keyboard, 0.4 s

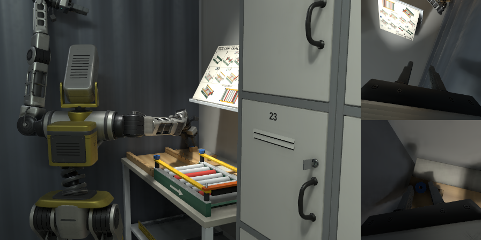R 62 514 2244, 27 90 34, 78 0 -62, 38. L -445 -207 1925, 90 28 34, -38 13 91, 41. Camera 551, 0 16 99, 100 1 0

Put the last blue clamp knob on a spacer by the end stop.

R> f11
